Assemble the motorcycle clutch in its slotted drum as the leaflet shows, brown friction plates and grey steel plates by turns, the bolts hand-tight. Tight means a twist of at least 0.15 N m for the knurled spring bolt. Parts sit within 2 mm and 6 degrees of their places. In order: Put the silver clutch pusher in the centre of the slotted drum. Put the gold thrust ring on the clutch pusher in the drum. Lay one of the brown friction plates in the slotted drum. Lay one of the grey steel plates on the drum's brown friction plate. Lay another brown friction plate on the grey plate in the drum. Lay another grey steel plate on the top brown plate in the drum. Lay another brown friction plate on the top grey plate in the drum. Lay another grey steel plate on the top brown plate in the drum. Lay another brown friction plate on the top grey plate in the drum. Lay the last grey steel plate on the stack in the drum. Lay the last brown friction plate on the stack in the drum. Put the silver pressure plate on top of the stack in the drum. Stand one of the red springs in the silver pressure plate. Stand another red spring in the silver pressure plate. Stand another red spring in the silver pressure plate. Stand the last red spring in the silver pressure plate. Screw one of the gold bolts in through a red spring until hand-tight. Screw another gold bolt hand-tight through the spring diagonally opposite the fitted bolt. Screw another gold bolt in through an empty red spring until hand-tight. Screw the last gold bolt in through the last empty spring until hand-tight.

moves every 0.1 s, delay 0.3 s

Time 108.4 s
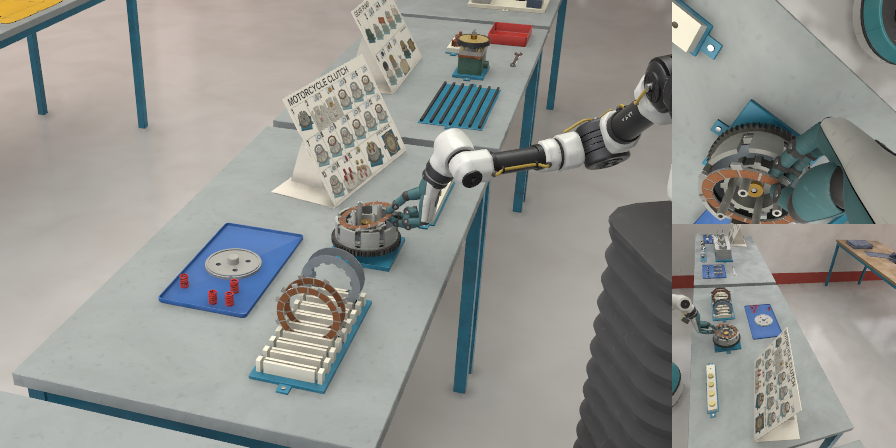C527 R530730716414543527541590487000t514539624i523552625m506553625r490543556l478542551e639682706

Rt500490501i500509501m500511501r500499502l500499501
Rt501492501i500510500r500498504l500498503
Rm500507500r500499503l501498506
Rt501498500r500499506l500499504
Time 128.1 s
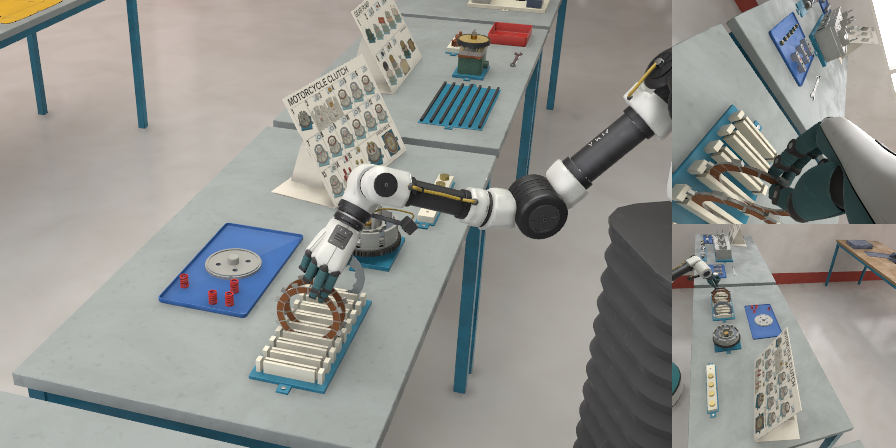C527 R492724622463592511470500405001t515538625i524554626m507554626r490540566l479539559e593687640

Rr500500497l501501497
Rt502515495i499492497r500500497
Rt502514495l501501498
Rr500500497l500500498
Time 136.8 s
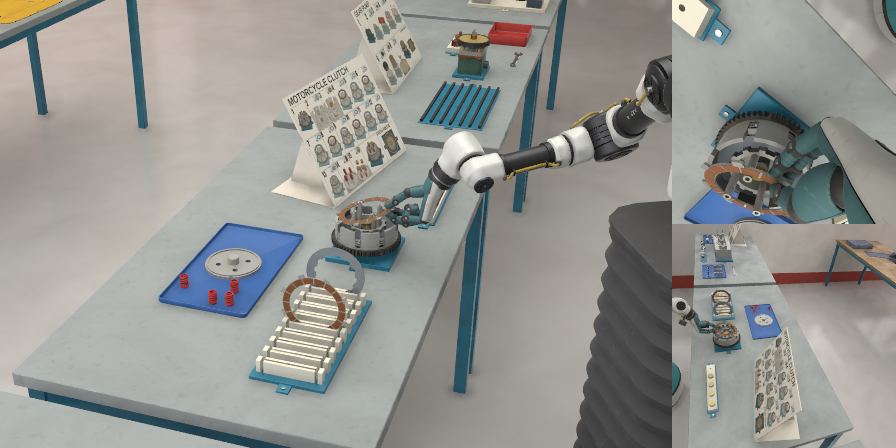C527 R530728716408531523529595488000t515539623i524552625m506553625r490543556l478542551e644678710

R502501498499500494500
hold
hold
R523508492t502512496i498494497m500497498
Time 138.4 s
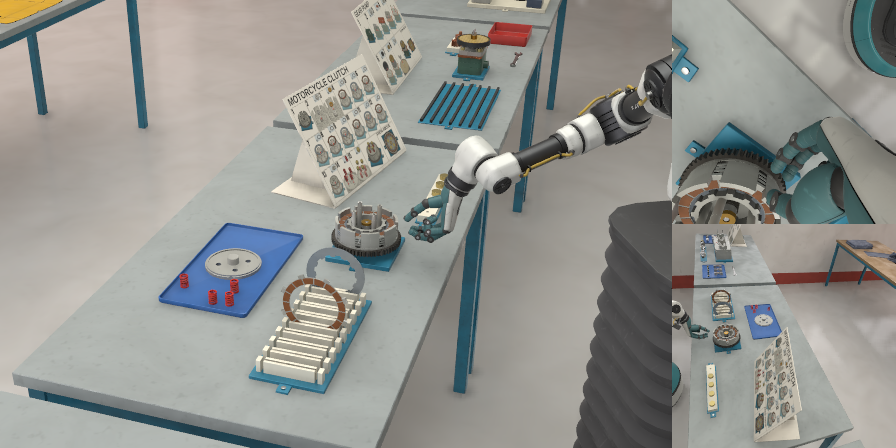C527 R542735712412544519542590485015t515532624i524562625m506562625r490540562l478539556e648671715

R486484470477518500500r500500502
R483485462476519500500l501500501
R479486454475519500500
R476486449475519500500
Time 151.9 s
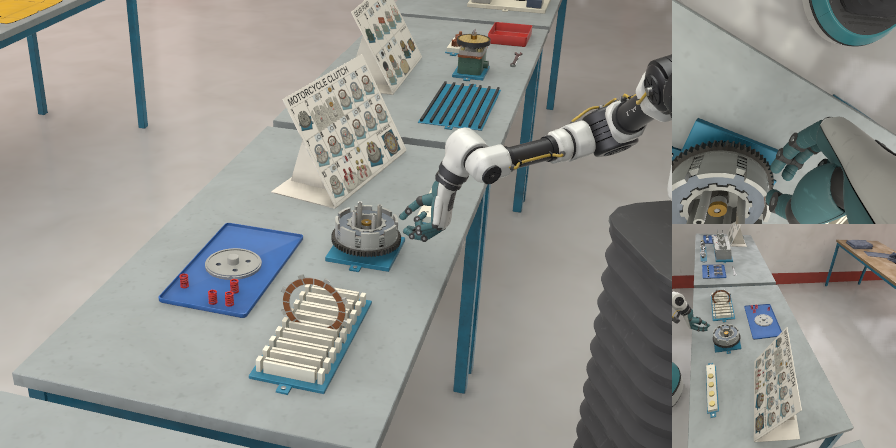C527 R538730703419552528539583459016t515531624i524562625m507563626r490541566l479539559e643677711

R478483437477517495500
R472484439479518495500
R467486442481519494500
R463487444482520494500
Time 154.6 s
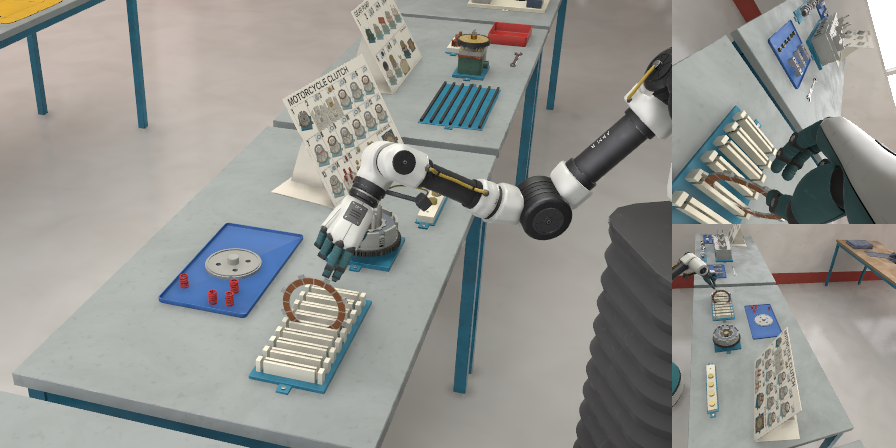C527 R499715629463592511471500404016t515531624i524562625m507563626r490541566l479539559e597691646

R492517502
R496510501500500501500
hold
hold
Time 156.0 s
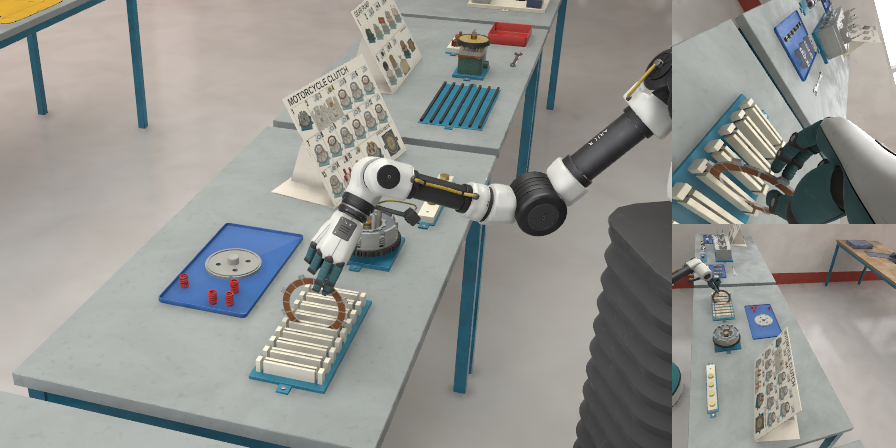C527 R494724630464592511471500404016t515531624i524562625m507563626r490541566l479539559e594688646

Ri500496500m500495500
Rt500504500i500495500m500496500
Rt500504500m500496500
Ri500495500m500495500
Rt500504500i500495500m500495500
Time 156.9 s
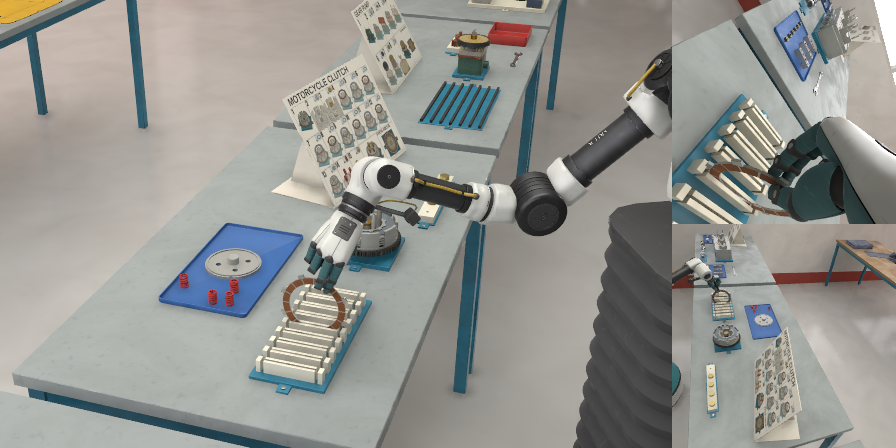C527 R494724630464592511471500404001t515537625i524553626m507553626r490541566l479539559e594688646

Rt502515494r500500497
Rr500500497l501500497
hold
Rr500500497
Rr500500497l500500498
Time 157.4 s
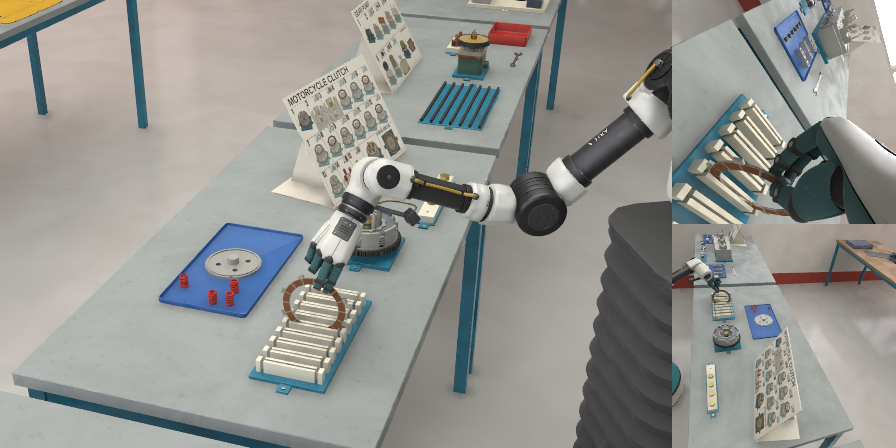C527 R494724630464592511471500404000t515540623i523554625m506554625r490541563l479539557e594688646

R501495499
R501484499
R501472499t501514494r499501498l500501499
R501466499501500500500
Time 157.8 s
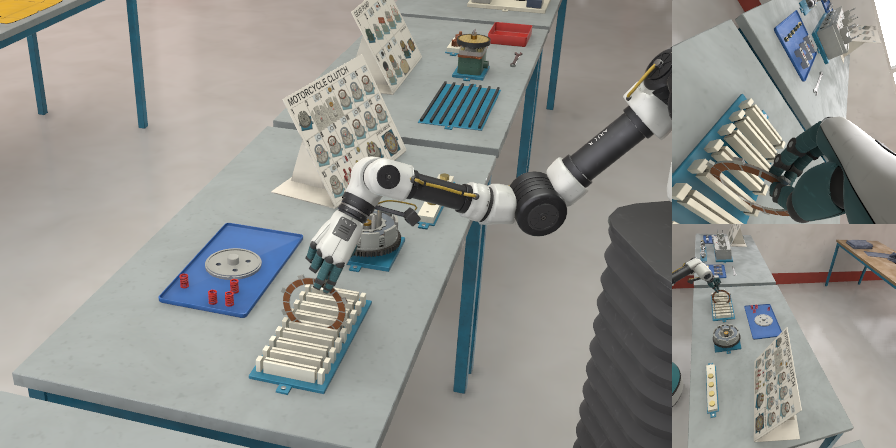C527 R494724630464592511471500404000t515540623i523554625m506554625r491540559l479539553e594688646

R502469499502499500500
R502476500504497501500t501514495r500501499l500501499
R502483501507495502500
R503484504510492502500
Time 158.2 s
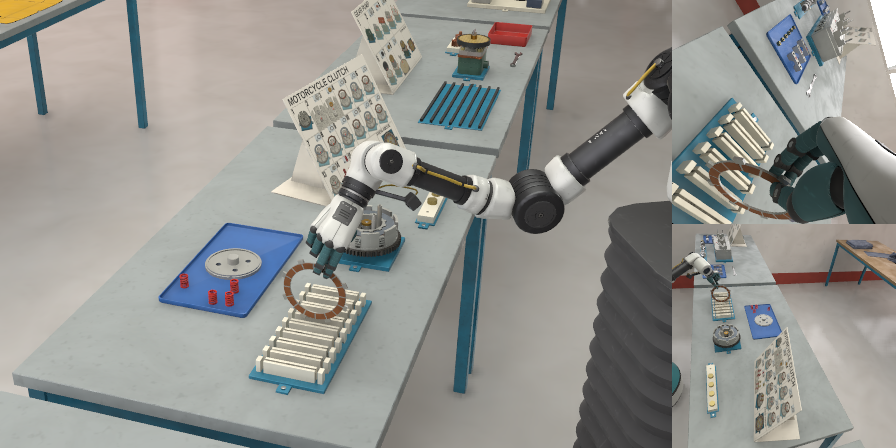C527 R494714630463592512471501404000t515540623i523554625m506553625r490541557l479540552e593687646

R504483509513490503500r500502499l500501499
R506481516515489504500
R507482522517490504500
R508483529518490504500
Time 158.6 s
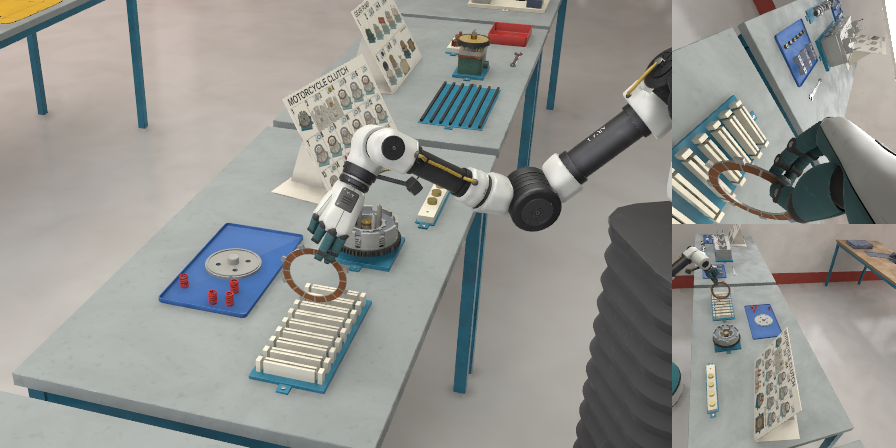C527 R494708632460590518479510403000t515540623i523554625m506553625r490542556l478541551e591685645

R510485535517490504500
R512487541517490504500
R513489545517490504500
R515493546517490503500
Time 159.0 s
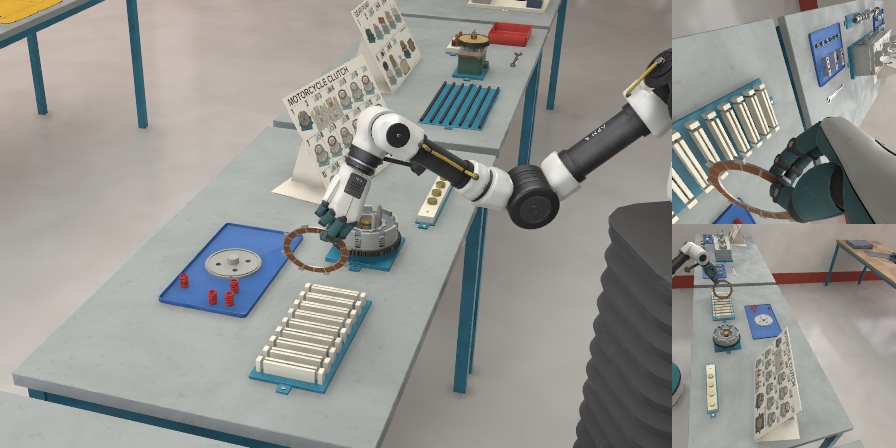C527 R496701642451582531491531405000t515540623i523554625m506553625r490543556l478542551e590684645

R517495547518489503500
R520499546517489503500
R522502546517488504500
R523505545516488503500
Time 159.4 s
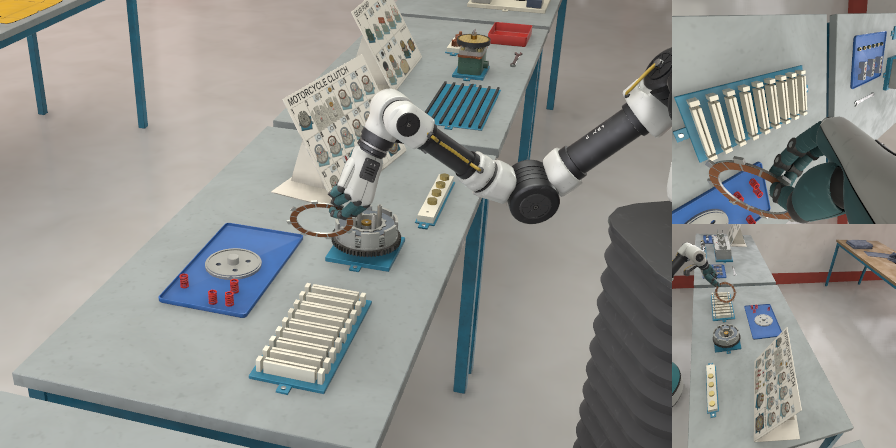C527 R501698660442570541502552414000t515540623i523554625m506553625r490543556l478542550e593686655

R525507544516487503500
R526509543516487502500
R527512542515487502500
R528513541515487502500
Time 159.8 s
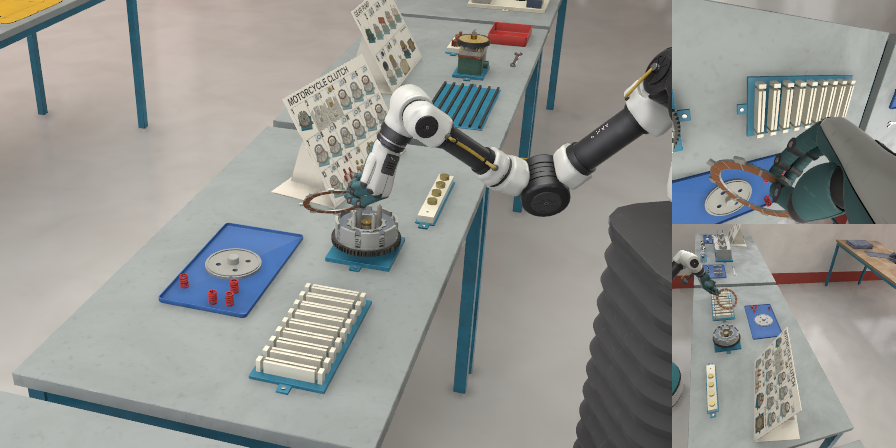C527 R508699679432558545512570429000t515540624i523554625m506553625r490543556l478542550e602690670

R528514540515487502500
R527515538515487502500
R525516535515487502500
R523518531516487502500
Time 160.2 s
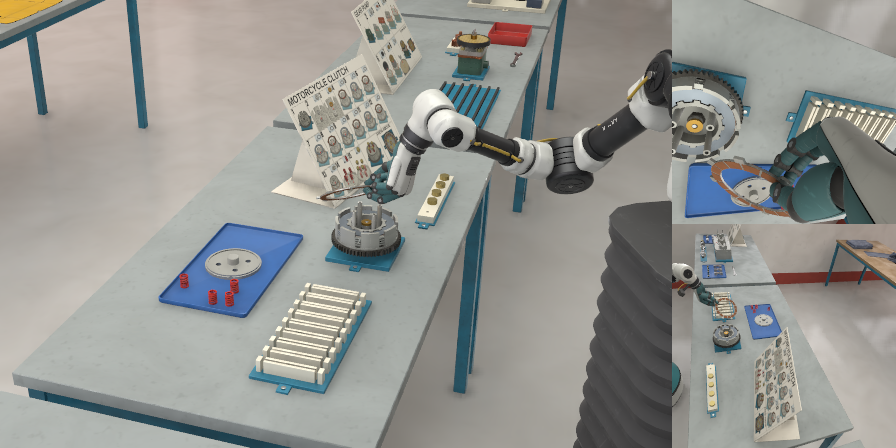C527 R518704696422546543521583448000t515540624i523554625m506553625r490543556l478542550e618689691

R520518527516487503500
R516519522514487503500
R511518516513488502500
R507516509510491502500
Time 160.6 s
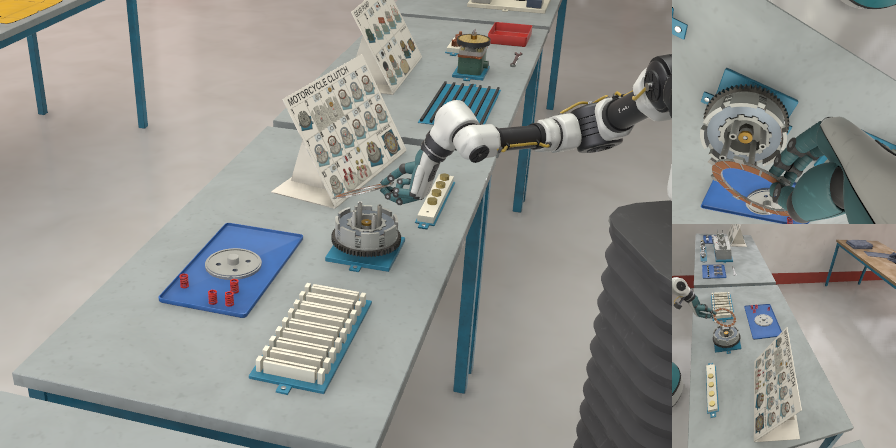C527 R527711709414535537525592471000t515540624i523554625m506553625r490543556l478542550e636675711

R503512504507495502500
R501506501504497501500
R500501499502499500500
hold
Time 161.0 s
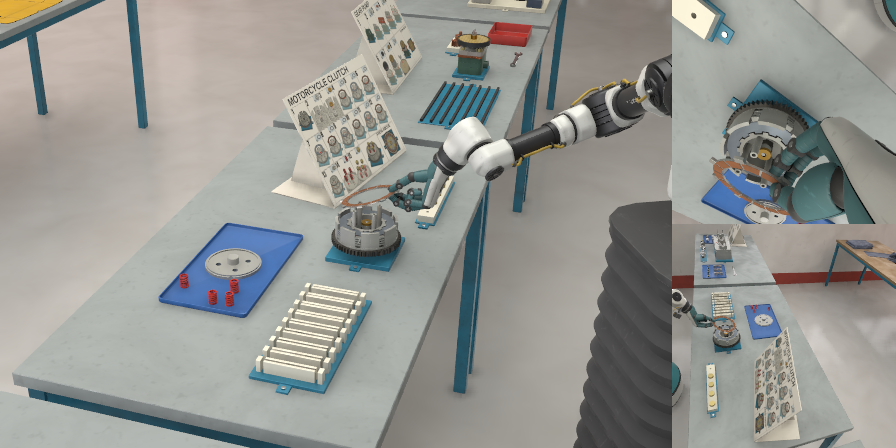C527 R531717715408527529525596490000t515540624i523554625m506553625r490543556l478542550e644668716

hold
hold
R500499499
hold
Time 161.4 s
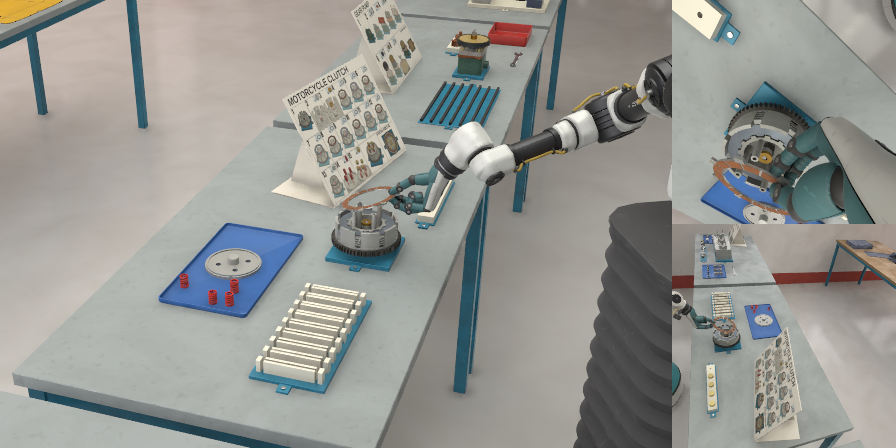C527 R531719715408526528525597492000t515540624i523554625m506553625r490543556l478542550e645671715

R499499499
R499499499
Rt500514495
hold
hold
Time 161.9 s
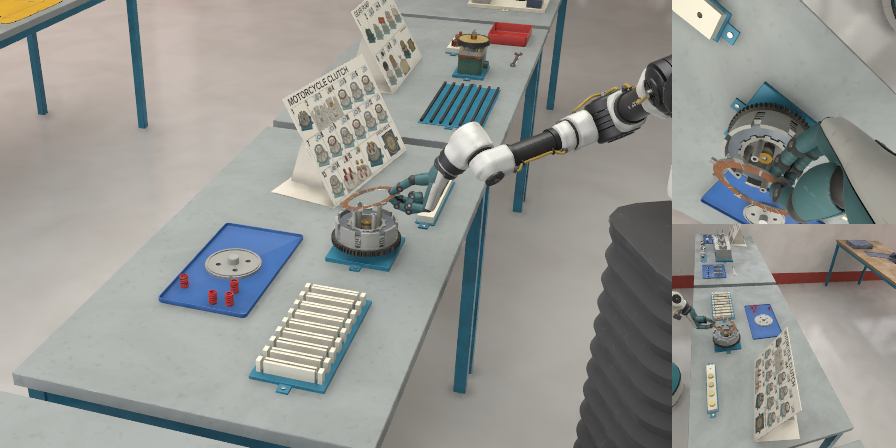C527 R531719715408526528525597492000t515540624i523554625m506553625r490543556l478542550e645671715

R498509500502500501500
R496519501504499502500
R496524500503499500500
R497520499501500498500
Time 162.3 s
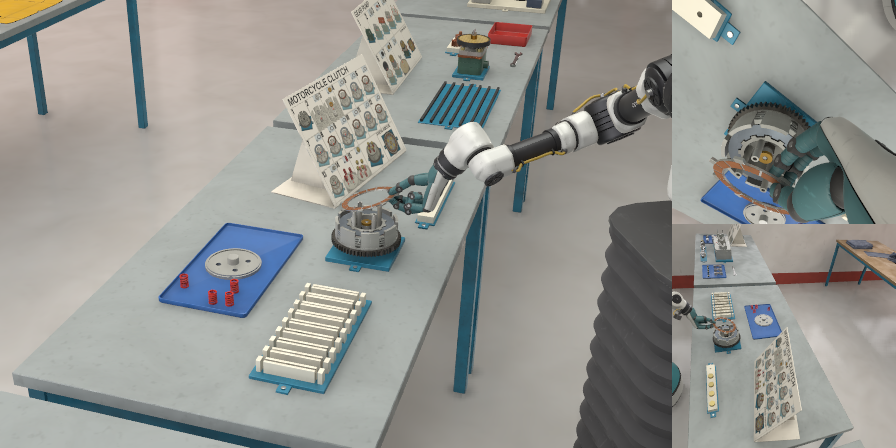C527 R531719715408526528525597492000t514540624i523554625m506553625r490543556l478542550e645672715

R499513498499500495500
R500507499497500494500
R501503498496500492500
R502502499495501490500
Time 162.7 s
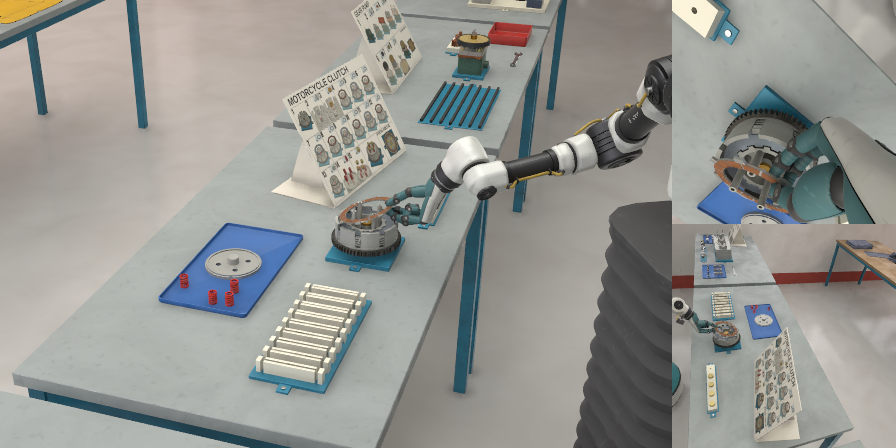C527 R530727716407525528525597495000t514540624i523554625m506553625r490543556l478542550e645683706

R502502498496501490500
R502502499496501491500
hold
R502501499
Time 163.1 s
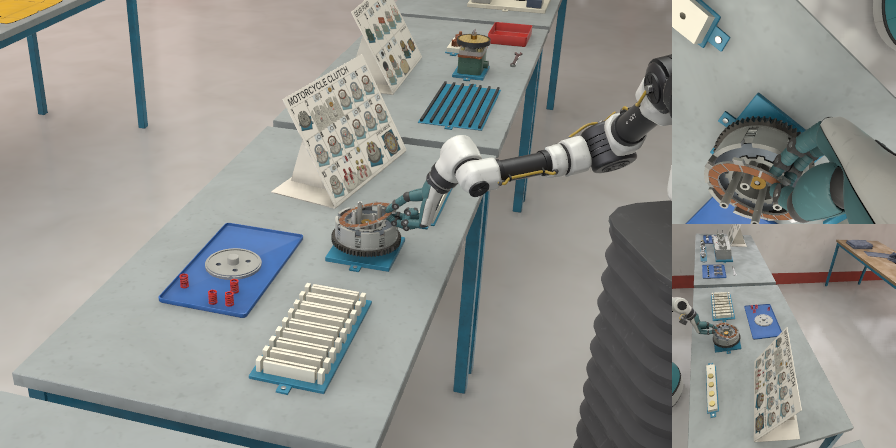C527 R530730716411536527535593491000t514539624i523553625m505553625r490543556l478542550e641683705

hold
hold
R523508491t500508497i499497499m500497498
R540514485t500501500i500500501m500501500
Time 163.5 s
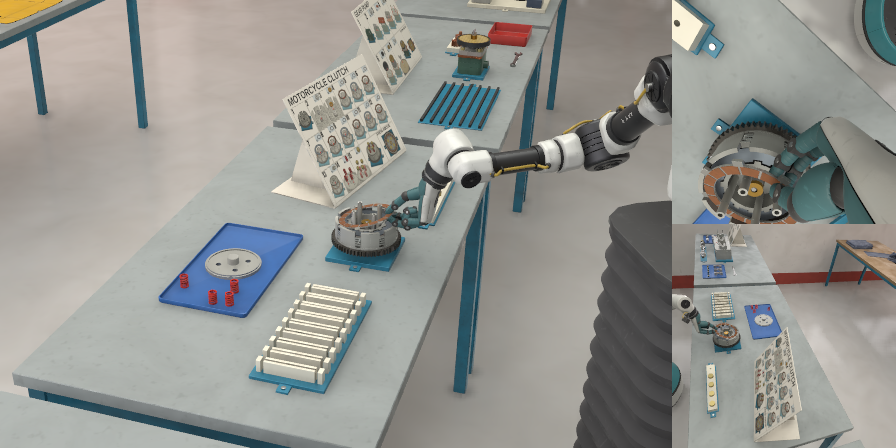C527 R530730716414543526541590488000t514539624i523553625m505552625r490543556l478542550e639683705

R538513486t500499500i500503500m500502500
Rt500491501i501508500m500510501r500499502l500499501
Rt501491501i501508500m500509501r500496504l501498505
Ri500507501r500499505l500499504
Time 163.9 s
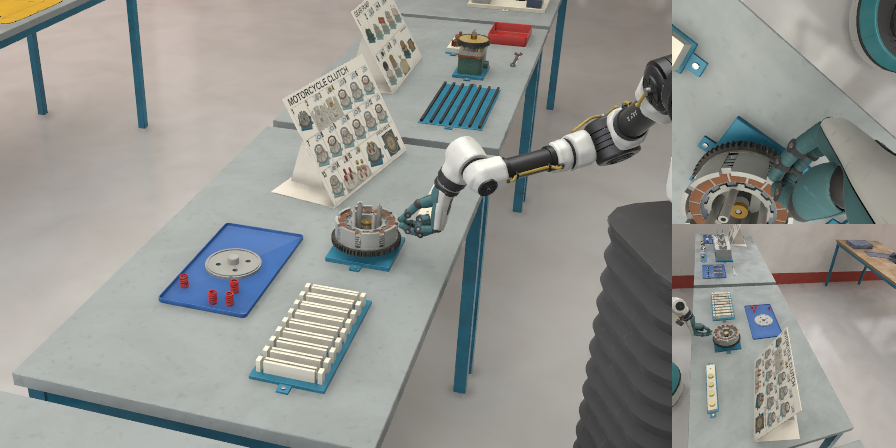C527 R539734713414544527542590487000t514541623i523553625m505552624r490543556l478542550e645681708

Rm501503500r500499503l501498504
Rr500501505l500499504
R500498499500501500500t500495500i500505500m501505500l501499504
R500495497497505501500t500484500i500516500m500516500l500501503
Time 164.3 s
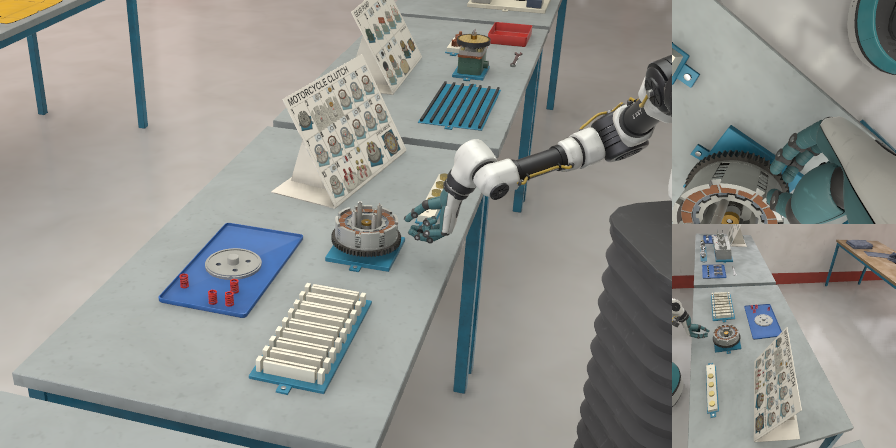C527 R541735712414543526542590487014t515532624i524561625m506561625r490541560l478540554e648679710

R498491494493511503500r500500502l501500502
R494487489489519505500
R490485484487524506500r500499501
R487483478485526506500r500499501
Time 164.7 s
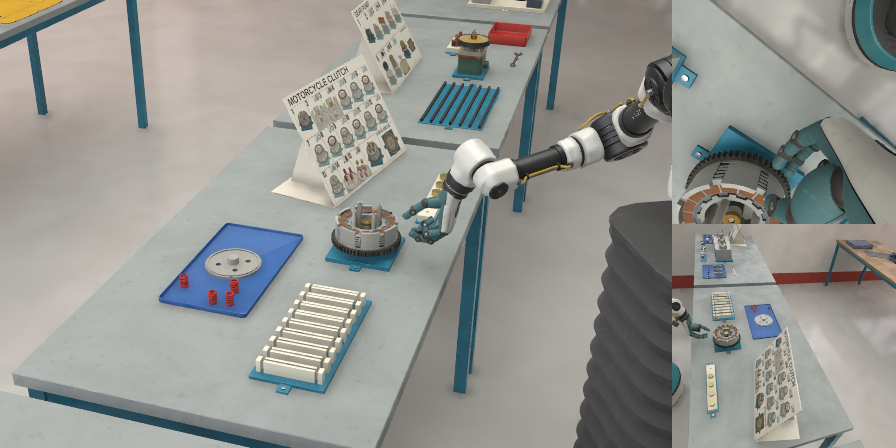C527 R541734711415543529540590483033t515523625i523571626m506571625r490541564l478539559e648679710

R484483475485527506500
R482482473485528506500
R481482471485528507500
R480482469485528507500
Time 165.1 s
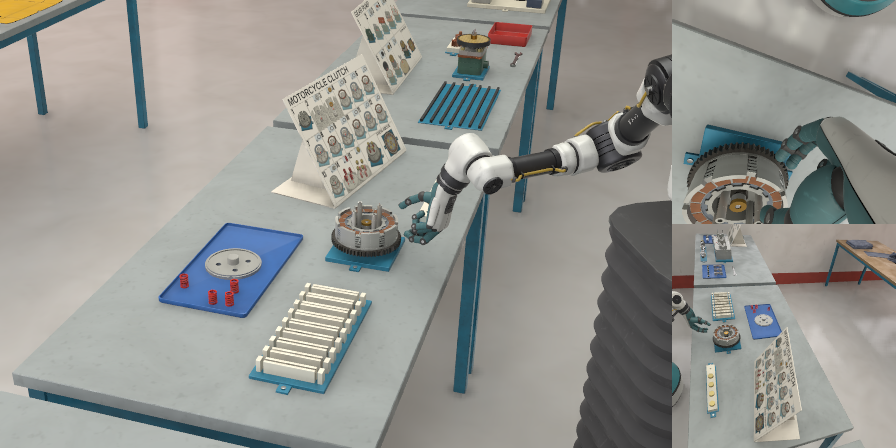C527 R538728706424544547524587456047t515516625i523578625m506578625r490540566l479539560e645683706

R479482468485528507500
R478481468485528507500
R478481467485528507500
R477481467484527507500
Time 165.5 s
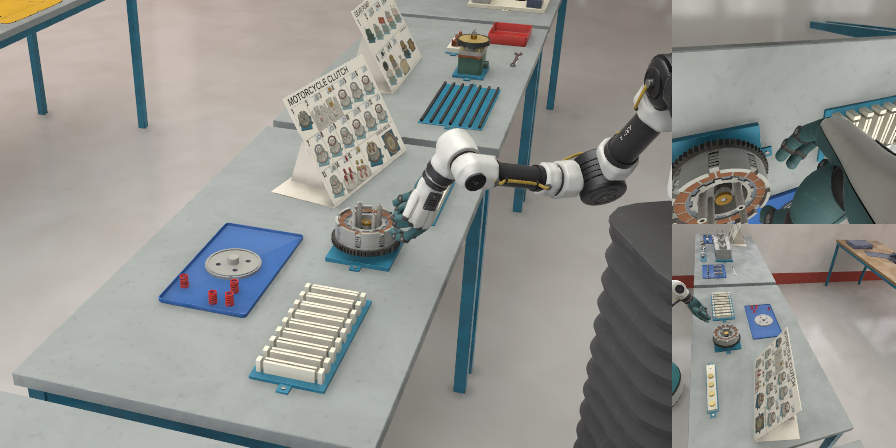C527 R531722695441550563495576435047t515516625i523578625m506578625r490540566l479539560e635695690

R477481467484527507500
R477480466485527507500
R477479465485528507500
R476479465484528507500
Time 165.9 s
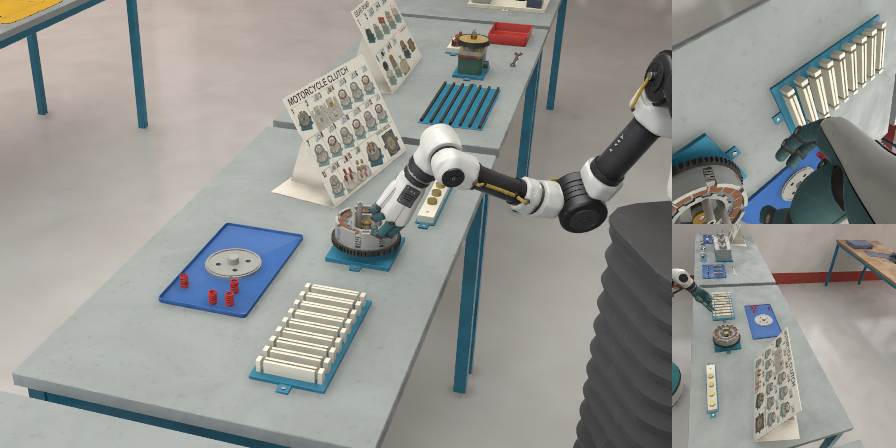C527 R523716683461560570463559428047t515516625i523578625m506578625r490540566l479539560e621700671

R475479465484528507500
R475479465484527507500
R475478465484527508500
R475477464484527508500
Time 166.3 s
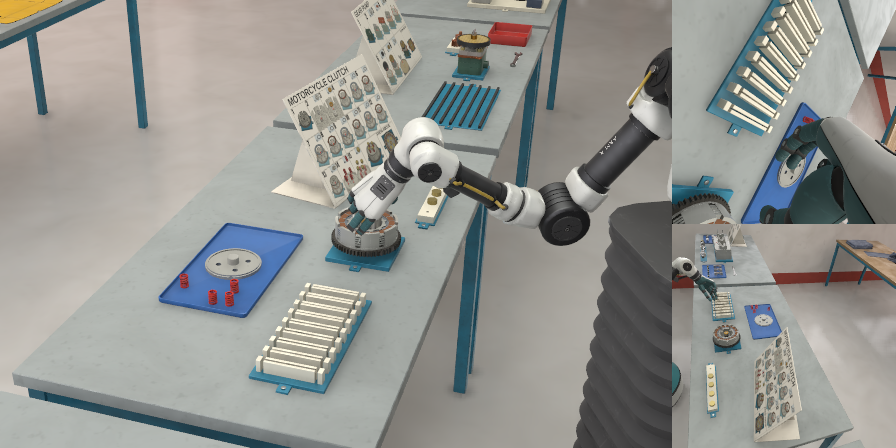C527 R514709670482573566432540438047t515516625i523578625m506578625r490540566l479539560e608698654

R475477463484527507500
R475477463484527507500
R475477462484527508500
R475478462484527508500
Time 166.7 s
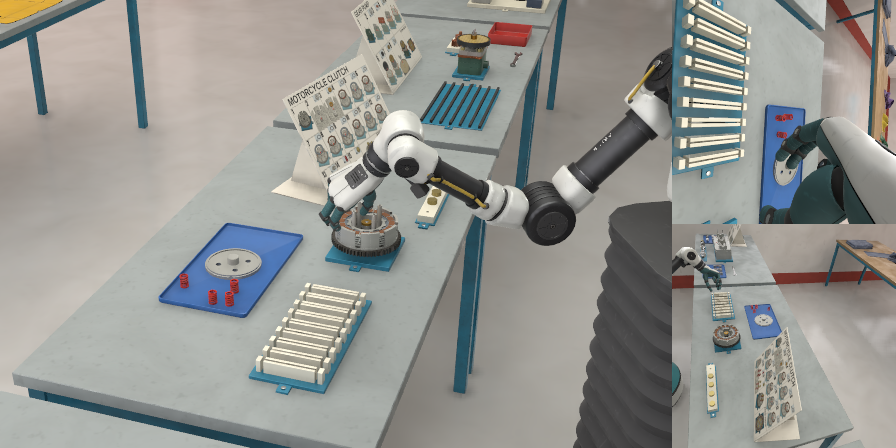C527 R504701655497585553410521461047t515516625i523578625m506578625r490540566l479539560e597691641

R475478463484527508500
R475477463484527507500
R476477464484527507500
R478479465485525507500
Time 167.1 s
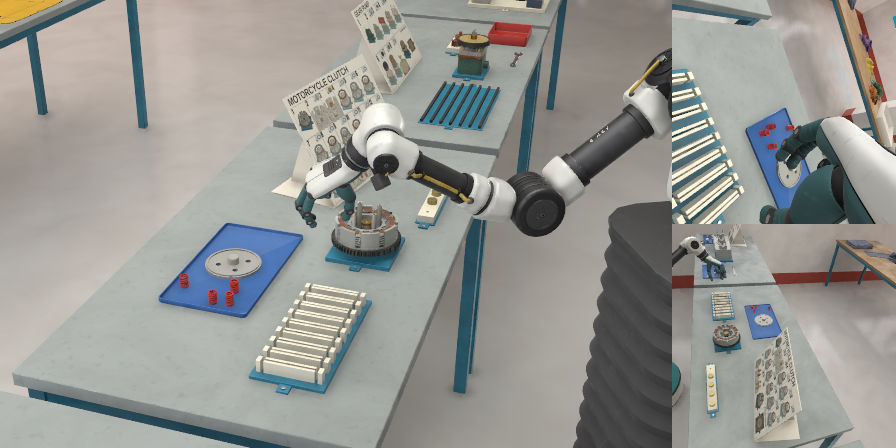C527 R494694640505595532400507494047t515516625i523578625m506578625r490540566l479539560e588680630

R480481469486523507500
R485484476489518505500
R490488482492513504500
R496493490496507502500
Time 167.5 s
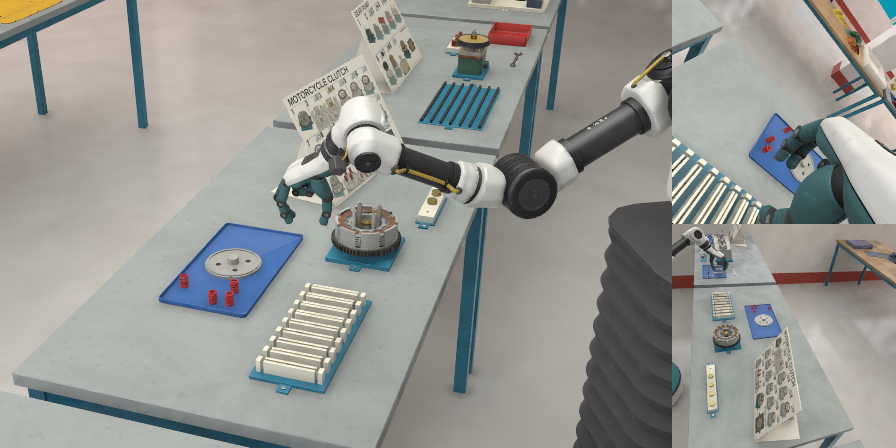C527 R484686625503599510404501528047t515516625i523578625m506578625r490540566l479539560e581668622

R499496496
hold
R501498499500500501500
hold
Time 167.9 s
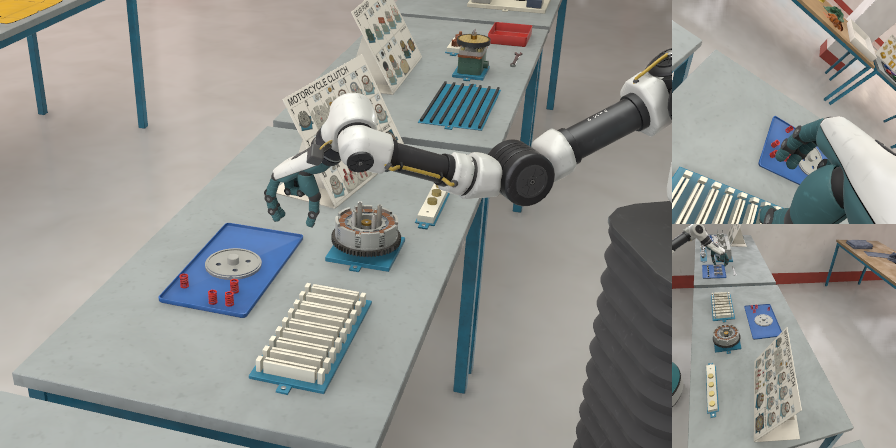C527 R480683619500600500410500543047t515516625i523578625m506578625r490540566l479539560e578660618

hold
B501497500
B503490499
R501499501 B506479497
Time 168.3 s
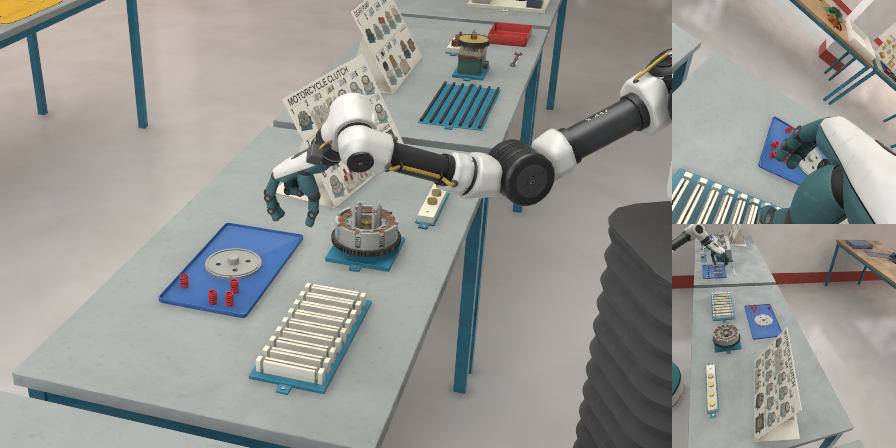C527 R480683619500600500410500543047t515516625i523578625m506578625r490540566l479539560e578660618

B509467496
B512457495
B514449493
B515442492
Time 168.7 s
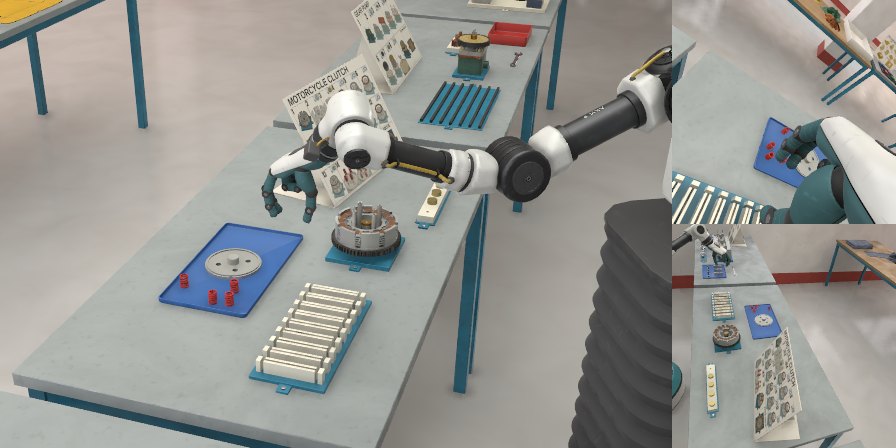C527 R478682624499600501410499543047t515516625i523578625m506578625r490540566l479539560e576660623

B516439493
B517437493
B517438492
B517439492
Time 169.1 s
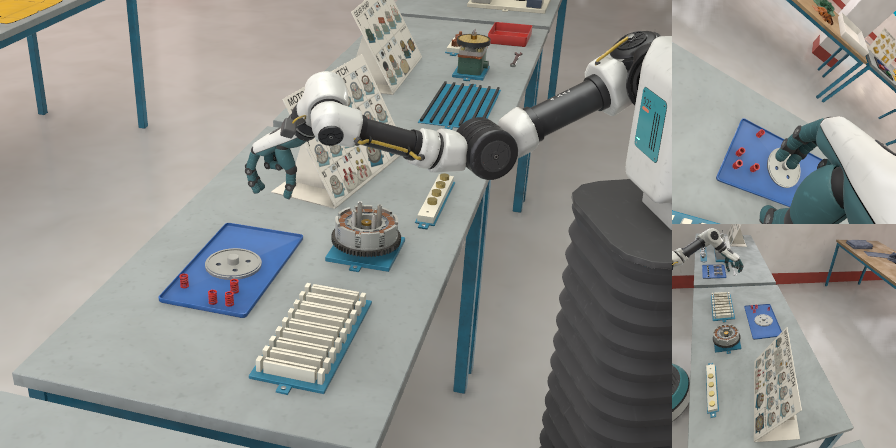C527 R468683651500600500411500545047t515516625i523578625m506578625r490540566l479539560e567660645

B515445493
B513452494
B511460495
B508470496
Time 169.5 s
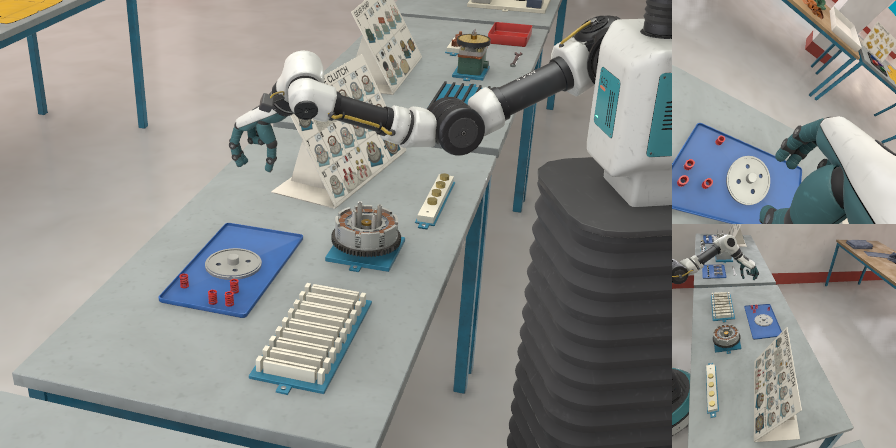C527 R457683681500600500412500547047t515516625i523578625m506578625r490540566l479539560e556660672

B505481498
hold
hold
hold
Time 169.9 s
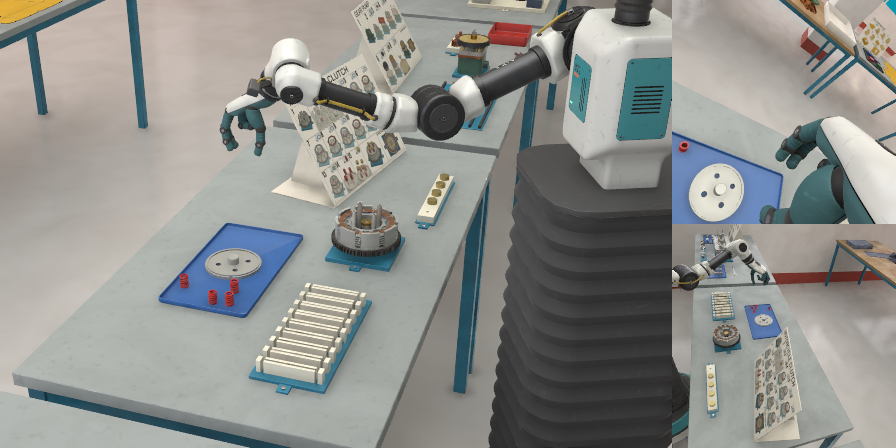C527 R451683698500600500412500548047t515516625i523578625m506578625r490540566l479539560e550660689

hold
hold
hold
hold
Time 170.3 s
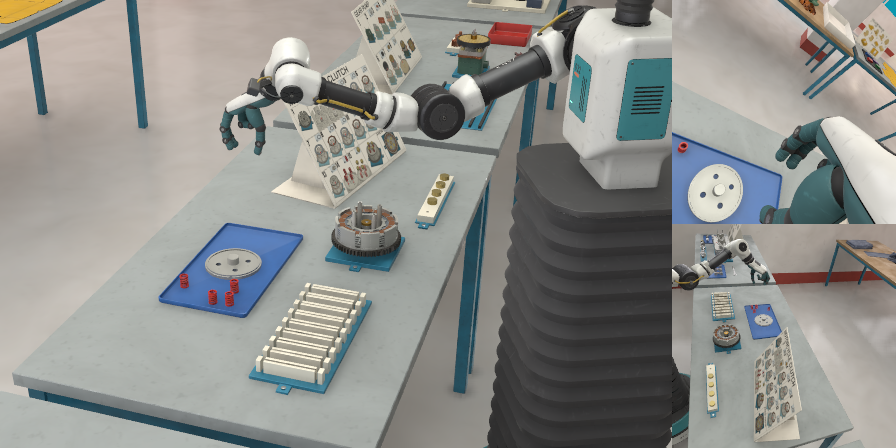C527 R451682697499600500412499548047t515516625i523578625m506578625r490540566l479539560e549660691

hold
hold
hold
hold
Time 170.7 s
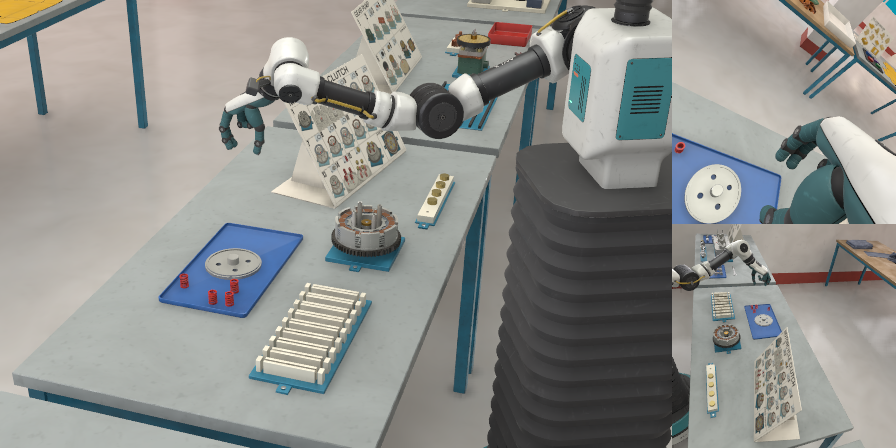C527 R451683699500600500412500548047t515516625i523578625m506578625r490540566l479539560e549660692

hold
R501501500
R501506499e499507501
R502513499e499515500
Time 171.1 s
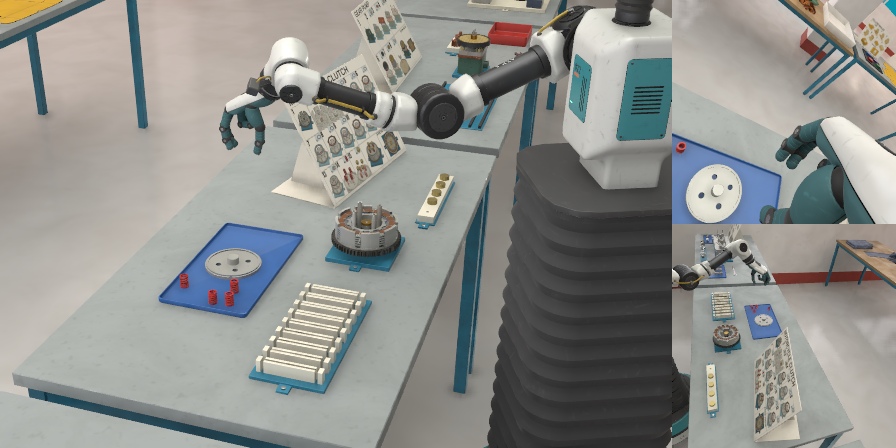C527 R451683698500600500412500548047t515516625i523578625m506578625r490540566l479539560e549660692

R502520499e499523500
R501523499e499525500
R501527499e499527500
R501526499e499526500
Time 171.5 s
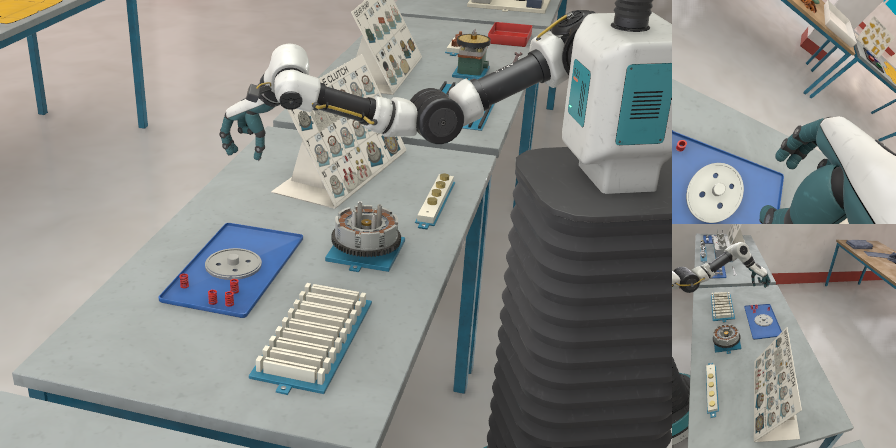C527 R451687699500600500412500548047t515516625i523578625m506578625r490540566l479539560e549662692

R501522499e499525500
R501519499e498524500
R502519499e498524500
R502519499e498523500
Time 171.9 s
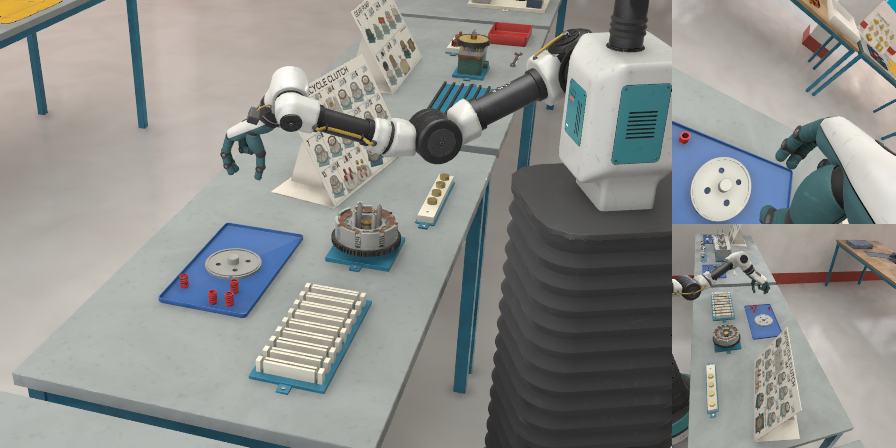C527 R451698699500600500412500548047t515516625i523578625m506578625r490540566l479539560e549673692

R501518499e497521500
R501518499e497522500
R501518499e497523500
R501519499e497524500
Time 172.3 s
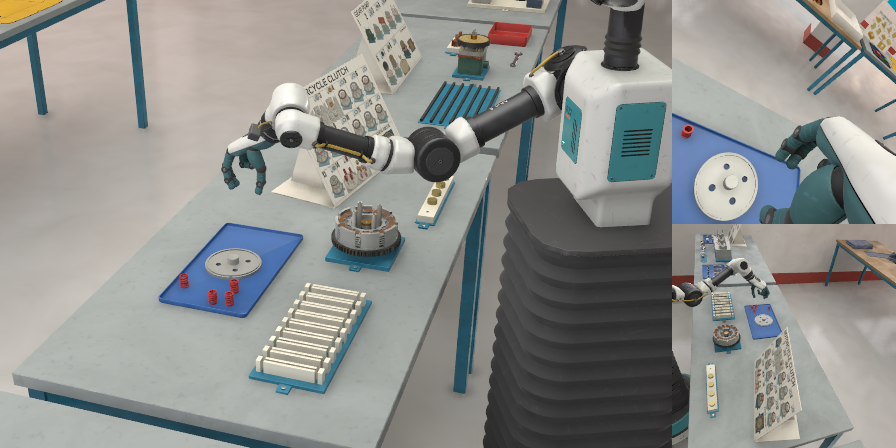C527 R451707699500600500412500548047t515516625i523578625m506578625r490540566l479539560e548683691

R501519499e497524500
R502519499e497524500
R502517499e497523499
R502518499500500499500e496523499
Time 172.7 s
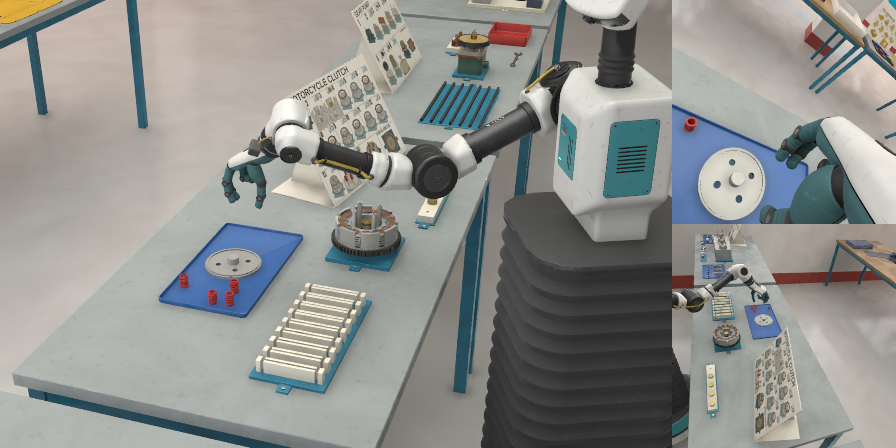C527 R451715699500600500412500548047t515516625i523578625m506578625r490540566l479539560e548693691

R501519499e496525499
R501521499500500500500e496528499
R501520499e497529499
R502516499e496527499
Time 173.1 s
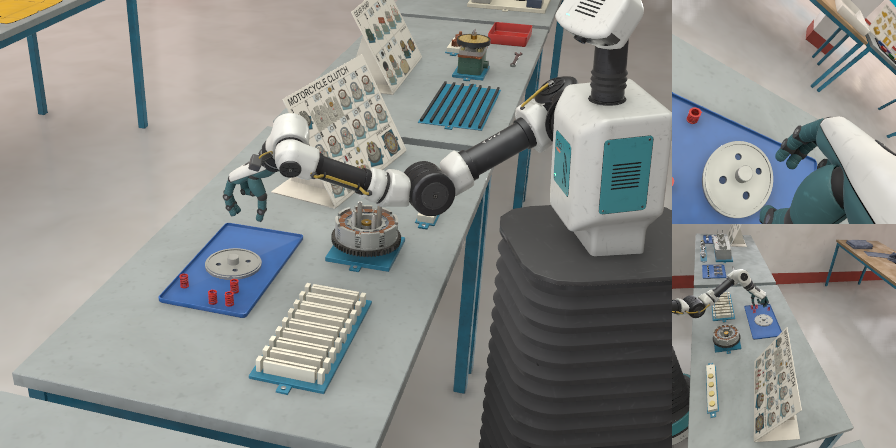C527 R451723698500600500412500548047t515516625i523578625m506578625r490540566l479539560e547702691

R502509499e495522499
hold
R501498500
R501497500500500501500
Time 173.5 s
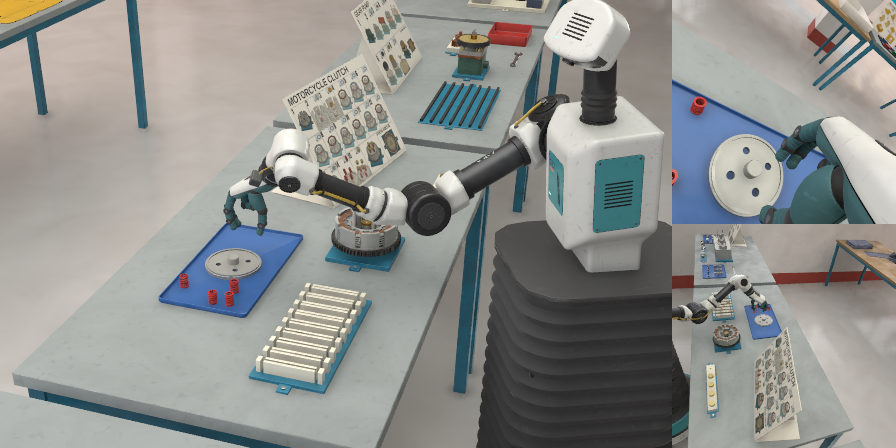C527 R451731698500600500412500548047t515516625i523578625m506578625r490540566l479539560e546714690

hold
hold
hold
R499488500499501500500
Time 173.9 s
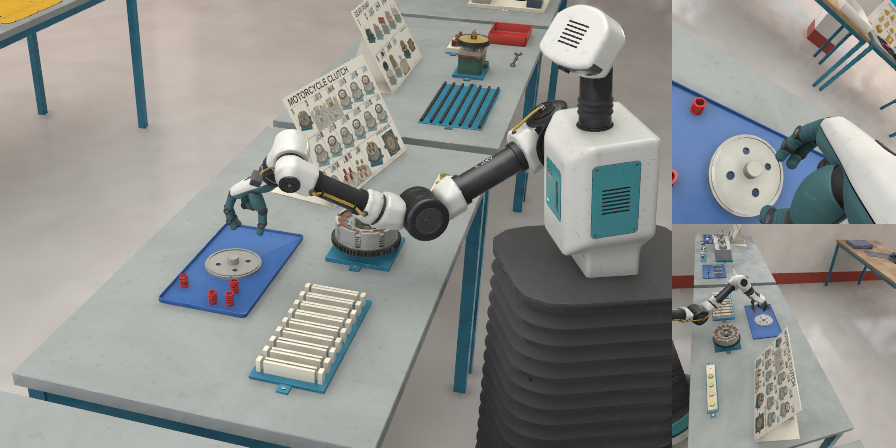C527 R451731698499600500412500548047t515516625i523578625m506578625r490540566l479539560e545716690

R498477501497501501500
R495476504495502504500
R493486506493502505500
R491495507491503506500
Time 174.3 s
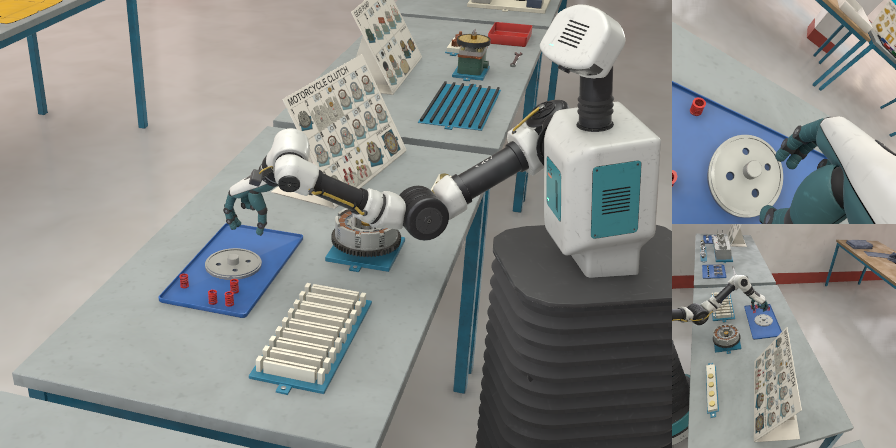C527 R450728699499600499413500549047t515516625i523578625m506578625r490540566l479539560e545716690

R489501508490503506500
R489510507493502504500
R489517507498501501500
R491525503505499497500
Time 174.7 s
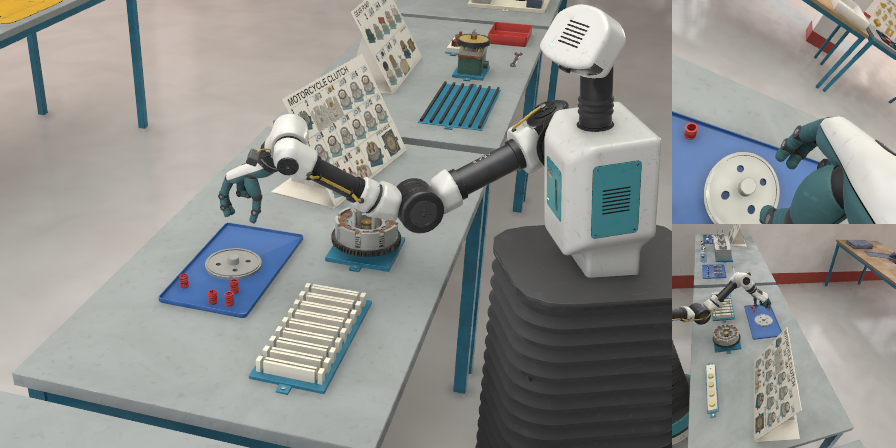C527 R447724701492599489414499552047t515516625i523578625m506578625r490540566l479539560e542714693

R493530501511497494500
R495528499512496493500
R497523499510497494500
R500512499506498497500
